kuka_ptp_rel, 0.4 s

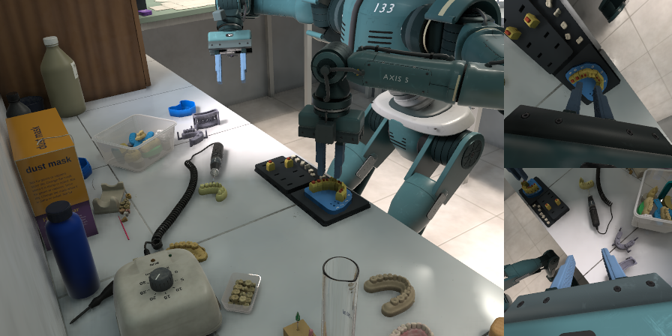R joints 79 76 -68 131 -82 61 -5, 396 -181 142, 32 54 -77, 86 -51 0, 50. L joints 89 58 -85 115 92 -94 -88, 412 244 73, 0 0 -100, -59 81 0, 21. Torso joints 263. Base. Camera 895 838 515, -41 -77 -49, -87 50 -6

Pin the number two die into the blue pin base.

R: PTP_REL {A1 -0.11, A2 0.06, A3 -0.06, A4 0.05, A5 -0.10, A6 -0.13, A7 -0.04}
L: PTP_REL {A1 1.07, A2 -12.02, A3 -1.32, A4 -1.46, A5 0.35, A6 0.64, A7 39.52}
L: GRIP(24.1)
SET_torso({t1 0.8})
